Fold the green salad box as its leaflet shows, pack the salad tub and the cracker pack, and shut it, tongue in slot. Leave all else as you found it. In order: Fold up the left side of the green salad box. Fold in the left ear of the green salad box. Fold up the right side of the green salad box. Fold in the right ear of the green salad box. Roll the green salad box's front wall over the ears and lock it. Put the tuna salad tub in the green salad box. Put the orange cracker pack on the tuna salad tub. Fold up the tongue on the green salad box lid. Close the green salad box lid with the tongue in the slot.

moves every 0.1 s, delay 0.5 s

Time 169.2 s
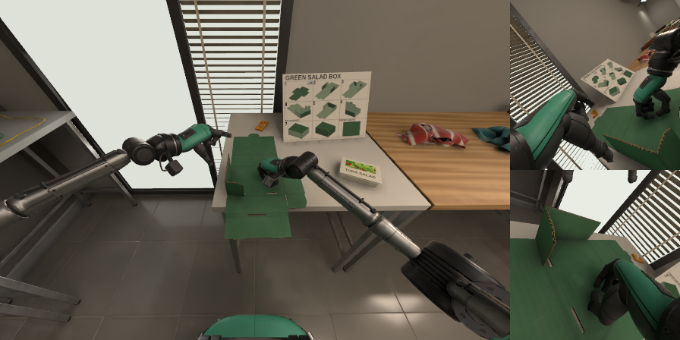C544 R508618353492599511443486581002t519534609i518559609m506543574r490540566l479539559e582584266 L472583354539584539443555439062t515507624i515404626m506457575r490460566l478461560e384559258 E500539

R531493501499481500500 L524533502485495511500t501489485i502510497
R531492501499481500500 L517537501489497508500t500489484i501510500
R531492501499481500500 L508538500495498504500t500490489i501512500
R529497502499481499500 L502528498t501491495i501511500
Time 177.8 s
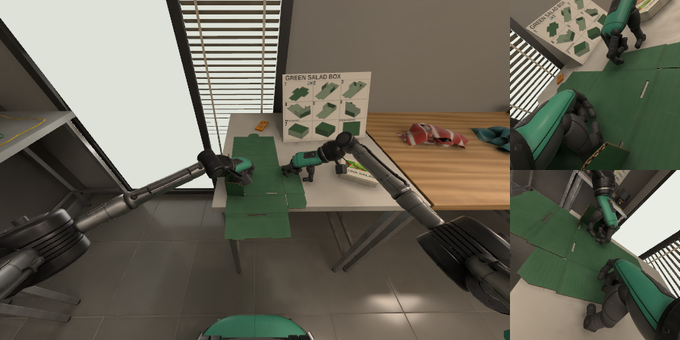C544 R536619357487599503404487523032t515514608i516579609m506543574r490540566l479539559e588574273 L490619355507599512445514417001t517465605i518441608m506456574r490460566l479461560e407571275 E500539

R500501502 Lt502505503
hold
Lt502504502
hold
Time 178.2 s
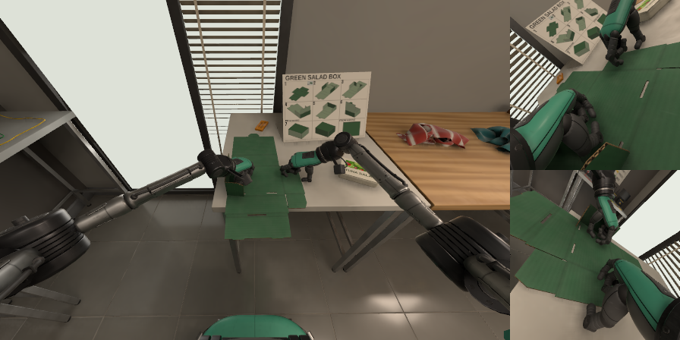C544 R535619357487599503404487523032t515514608i516579609m506543574r490540566l479539559e587574274 L490619355507599511445514417001t517465605i518441608m506456574r490460566l479461560e407571275 E500539

hold
Lt502503502
R499502501 Lt501501502
R497502501 Lt501499501i501504498m500500499r500500498l500500498
R495502502 Lt501494499i501509496m500500497r500500497
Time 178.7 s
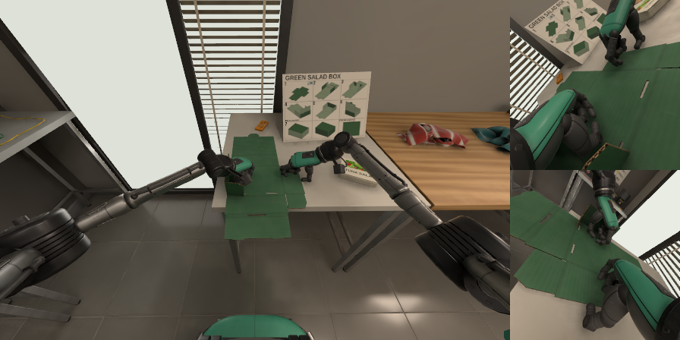C544 R535619357487599503404487523032t516515608i516579609m506543574r490540566l479539559e587574273 L490619355507599511445513417001t517465604i518441608m506456574r490460566l479461560e407571275 E500539

Rt500501501 Lt502492498i502510495r500500497l501500497
L499515501t501501503i499496502m500500501r500500501l500500501
Rt500502500 Lt501502504
Lt502503505l500500502
R497501502t501503499 Lt502503506
R497498502 Lt502504506i499497502
R497495502t501504499 Lt502504506i499497502
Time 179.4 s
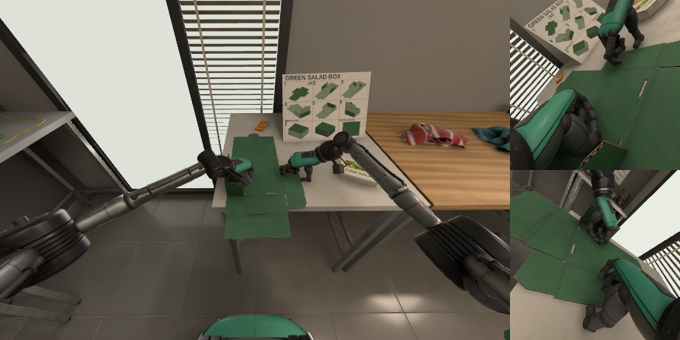C544 R534619357487599504404487523033t515513608i516579609m506543574r490540566l479539559e587574274 L489619355507599511445513417000t516462603i520449604m506456572r490460564l479461558e407571275 E500539

R496493502t501504498 L499516501t502504507
R496493502t502504498 Lt502504507
R495493502 Lt502505507i499498502
R495495503t502505498 Lt503505507
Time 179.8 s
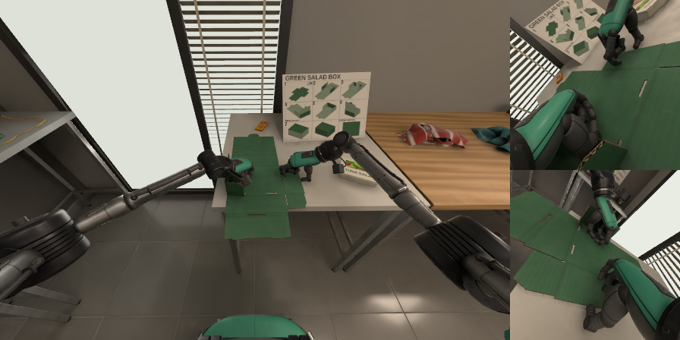C544 R534619357488599504404487523033t515513609i516579609m506543574r490540566l479539559e587574274 L489619355507599511445514417000t517463603i519443607m506456574r490460566l479461560e407571275 E500539

Rt503505498 Lt503506507
Lt503506507
L499516501t503506508
R496500502t503505497
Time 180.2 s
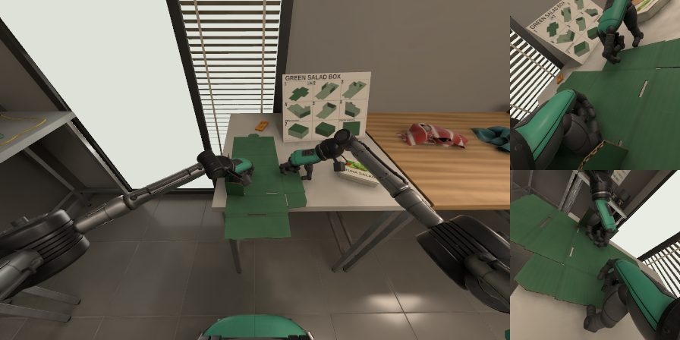C544 R534616357488599503404487523033t514513609i516579609m506543574r490540566l479539559e587573274 L489619355508599512445514417000t517463604i518441608m506456574r490460566l479461560e407571275 E500539

R495498502500500502500 Lt503507508
R494494502500500504500 Li500500499
R493490502500500505500 Li500501499
R493489502501500506500
